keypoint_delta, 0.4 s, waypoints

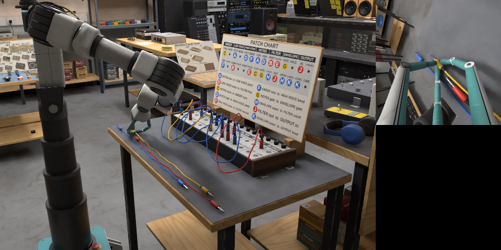R -259 591 1597, -33 73 60, 35 68 -64, 10, tips 0 -11 198, 12 5 198, -11 3 199. Base. Camera 607, -1 34 94, 100 2 0

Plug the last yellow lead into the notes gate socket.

R521434489507518483502502496t500501500i491497497m509497497 B500500500
